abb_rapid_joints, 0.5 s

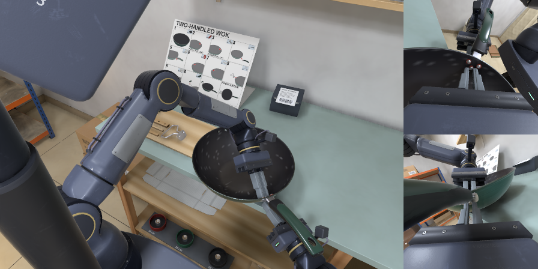R joints 72 71 41 120 63 40 18, 424 -129 55, 54 84 7, 81 -50 -29, 7. L joints -13 67 4 68 30 77 79, 446 -101 67, -57 -62 -53, -82 45 36, 9. Torso joints 526. Base. Camera -70 -199 746, 64 38 -67, 51 -86 0
T_ROB_R: MoveAbsJ [71.7,71.3,40.7,120.2,63.0,39.9,18.0], vmax, fine, tool0;
T_ROB_R: g_MoveTo 7.1;
T_ROB_L: MoveAbsJ [-12.9,67.4,4.2,68.2,29.6,77.5,79.4], vmax, fine, tool0;
T_ROB_L: g_MoveTo 8.6;
Set_torso [526.1];
Set_base [0.0,0.0,0.0];

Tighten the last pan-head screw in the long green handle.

T_ROB_R: MoveAbsJ [71.6,71.3,40.7,120.2,63.0,39.9,18.1], vmax, fine, tool0;
T_ROB_R: g_MoveTo 4.5;
T_ROB_L: MoveAbsJ [-13.0,67.5,4.3,68.4,29.6,77.0,79.3], vmax, fine, tool0;
T_ROB_L: g_MoveTo 9.0;
